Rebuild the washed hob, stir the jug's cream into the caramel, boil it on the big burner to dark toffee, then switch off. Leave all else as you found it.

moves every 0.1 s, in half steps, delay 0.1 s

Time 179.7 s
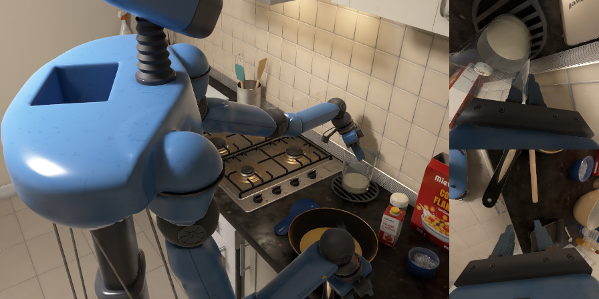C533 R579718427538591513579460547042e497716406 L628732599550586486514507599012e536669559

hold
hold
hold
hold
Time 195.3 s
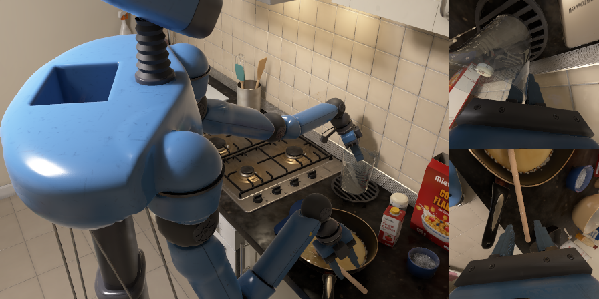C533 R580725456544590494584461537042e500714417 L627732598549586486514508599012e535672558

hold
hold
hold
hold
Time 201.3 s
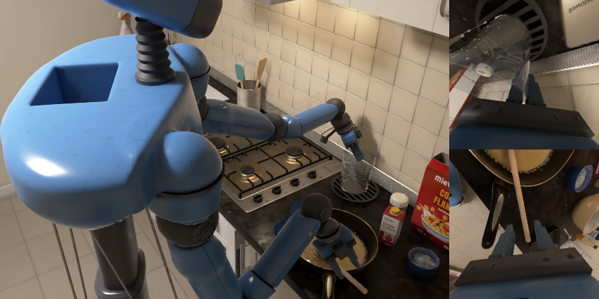C533 R580725456544590494584461537042e500714417 L627732598549586487514507599012e535672558

hold
hold
hold
hold
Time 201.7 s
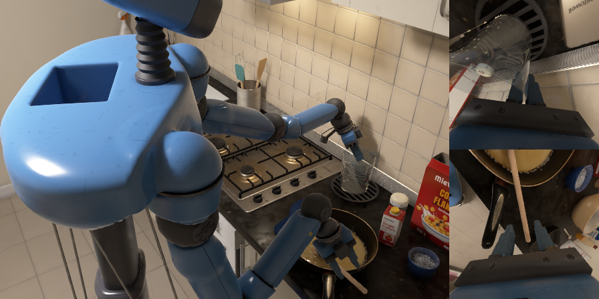C533 R580725456544590494584461537042e500714417 L627732598549586487514507599012e535672558

hold
hold
hold
hold
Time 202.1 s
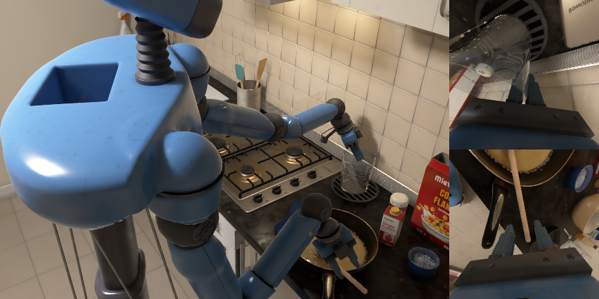C533 R580725456544590494584461537042e500714417 L627732598549586487514507599012e535672558

hold
hold
hold
hold
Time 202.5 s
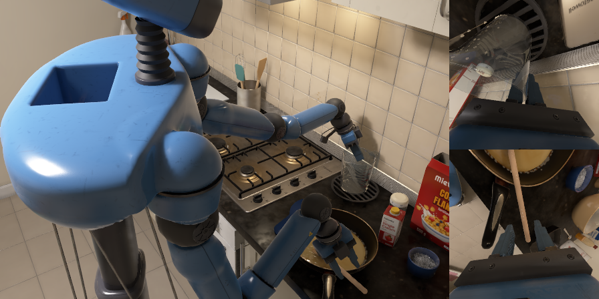C533 R580725456544590494584461537042e500714417 L627732598549586487514507599012e535672558

L500500500
hold
hold
hold
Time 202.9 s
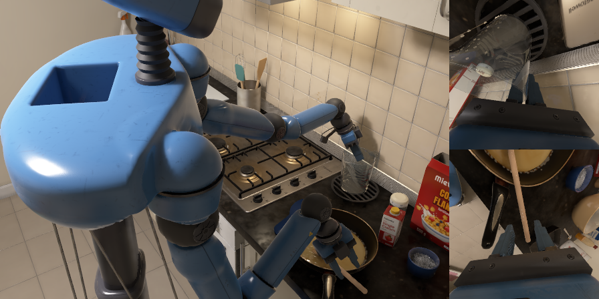C533 R580725456544590494584461537042e500714417 L627732598549586487514507599012e535673558

L500498500
hold
hold
hold
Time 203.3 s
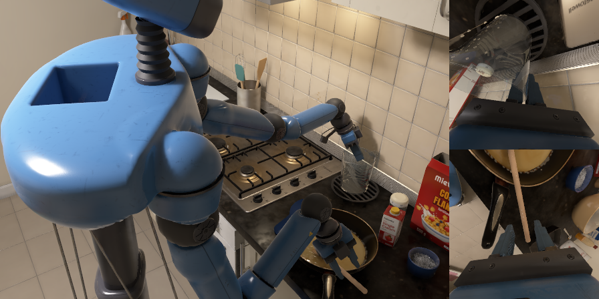C533 R580725456544590494584461537042e500714417 L627732598549586487514507599012e535673558

R507514497 L500498500500500500532
R515528495500498500500 L500500500
R519534496
R518534497
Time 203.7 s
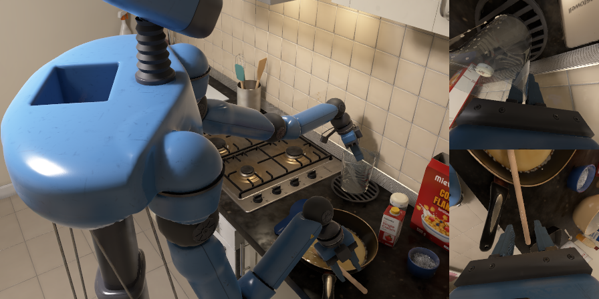C533 R581729455544590494584461537042e500714416 L627732598549586487514507599012e535672558

R517534499
R515532498 L497496501
R513528499 L489482503
R510522499500500500460 L479466503
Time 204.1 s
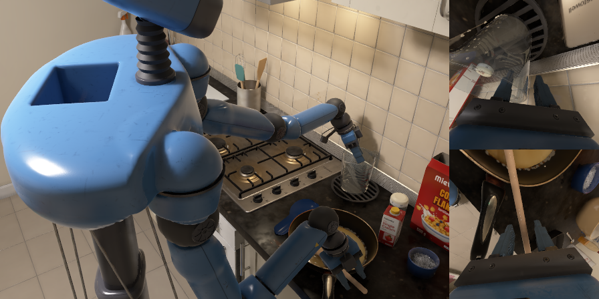C533 R585736455544590494584461538042e499714415 L627732598549586487514507599044e535673558

R506512499500500500460 L465446506
R501502498500500500460 L454432509500500500526
L439446492500498500500
L427470470502496501500
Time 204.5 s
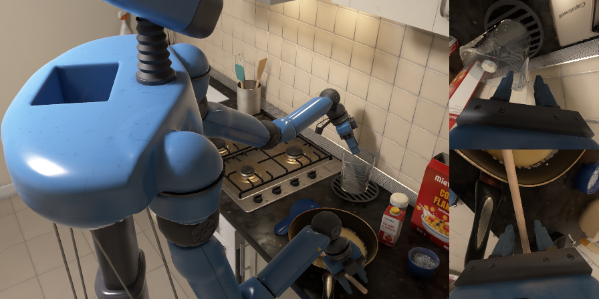C533 R587740455544590494584462538042e500714415 L620721600550586487514507599044e529680557

R500498500500500500469 L419492456502494501500
L419502449502494501500
L419508444502494501500
R498500499 L419510444502494501500
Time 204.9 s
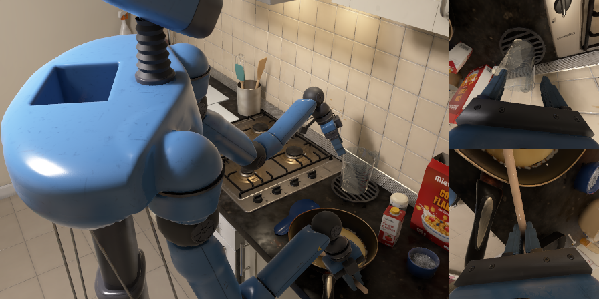C533 R587739455544590494584462538012e500714415 L603717591550586491510505599070e517696548

L417510443502494501500
L416510445502494501500
L418510446502494501500
L419510444502494501500
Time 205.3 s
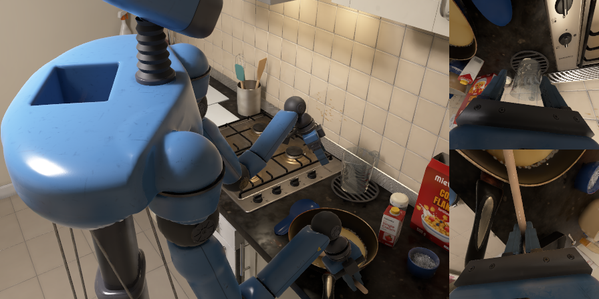C533 R587739455544590494584462538012e500714415 L585719579550586495505503600070e503708537

L419510444502494501500
L418510446502494501500
L423508449502494501500
L432508455502494501500
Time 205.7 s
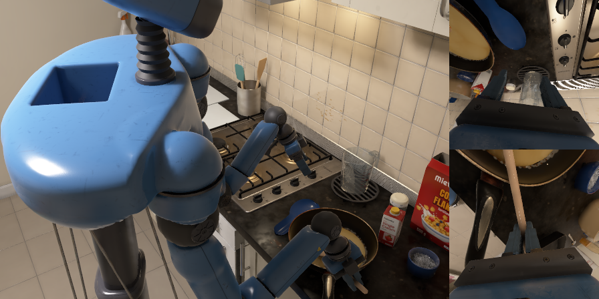C533 R587739455544590494584462538012e500714415 L567721567550587499500501600070e488715524

L449506465502496501500
L465504476
L483504489
hold
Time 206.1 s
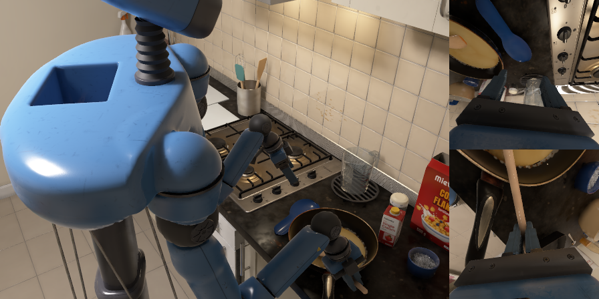C533 R587739454544590494584462538012e500714415 L556722560550587502496500600070e477717514

hold
hold
hold
hold
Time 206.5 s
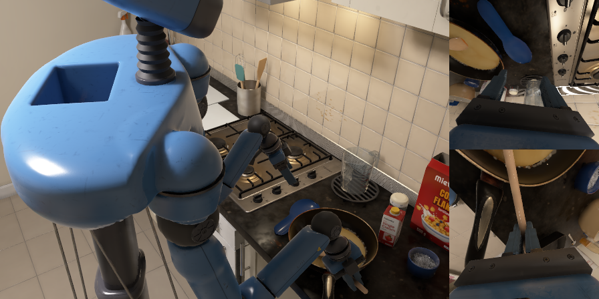C533 R587739455544590494584462538012e500714415 L555722559550587502497500600070e477717514

hold
hold
hold
hold
